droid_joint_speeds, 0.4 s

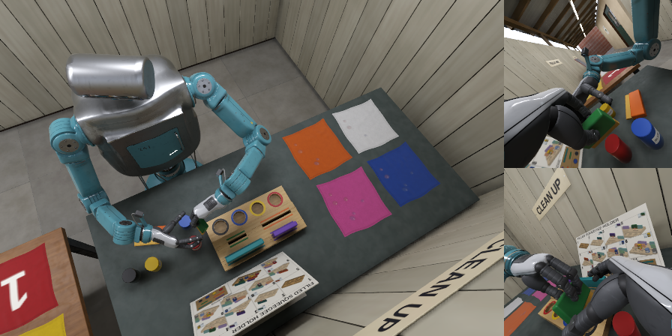R joints 24 15 -17 113 63 -59 43, 477 -11 992, -16 93 -34, 99 17 -1, 96, tips 15 -9 124, 21 103 125, 4 103 125. L joints 54 30 -41 107 82 -67 -27, 470 27 994, 7 -34 -94, -17 92 -35, 15, tips 15 -33 124, 20 -62 125, 5 -62 126. Torso joints 294. Base. Camera 761 25 2016, -34 24 -91, 48 88 6

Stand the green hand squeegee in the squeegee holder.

[0.03, 0.23, 0.12, 0.19, -0.05, -0.21, 0.19, 0.00, 0.000, 0.000, 0.000, 0.000, -0.003, 0.003, 0.000, 0.000, 0.000, -0.02, 0.06, 0.00, 0.10, -0.22, 0.04, 0.32, 1.00, 0.000, 0.000, 0.000, 0.000, 0.000, 0.000, 0.000, 0.000, 0.000, 0.000, 0.000, 0.000, 0.000]
